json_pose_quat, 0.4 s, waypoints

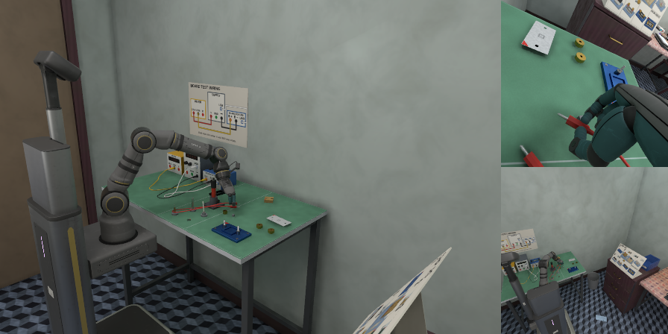R 430 -282 39, 20 1 -98, -53 -84 -12, 0, tips 15 30 90, 15 47 92, 6 37 53. Base. Camera -568 -1264 649, 71 63 -30, 67 -74 2
{"arm": {"position": [0.430, -0.282, 0.039], "rotation": [0.035, -0.954, 0.281, -0.096], "gripper": 0.000, "thumb": [0.015, 0.030, 0.090], "index": [0.015, 0.047, 0.092], "middle": [0.006, 0.037, 0.053]}, "base": [0.000, 0.000, 0.000]}

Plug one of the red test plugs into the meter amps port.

{"arm": {"position": [0.430, -0.282, 0.041], "rotation": [0.035, -0.954, 0.281, -0.095], "thumb": [0.015, 0.035, 0.088], "index": [0.016, 0.042, 0.089]}}
